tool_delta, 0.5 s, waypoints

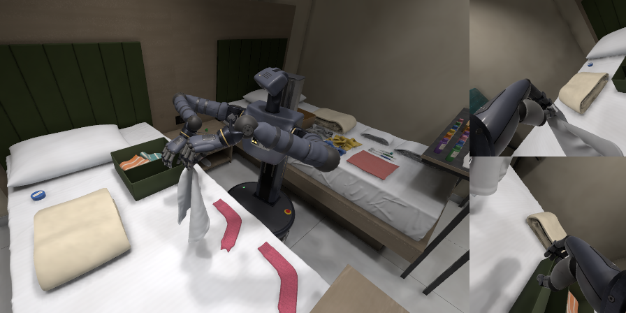R -252 654 875, -23 97 -5, -55 -17 -82, 40, tips 15 19 124, 21 74 126, 4 74 125, -12 75 122, -28 77 109. L -118 435 590, -40 91 -7, 90 41 17, 0, tips 16 -38 125, 22 -53 126, 4 -50 126, -13 -47 121, -28 -49 109. Base. Camera 1437, 4 56 83, 100 -7 0

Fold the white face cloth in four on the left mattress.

R500500499500500500499t500500500i500500500m500500500r500500500l500500500 L501500501500500500500t505458476i496528486m501512493r500500500l500499500 B500500500
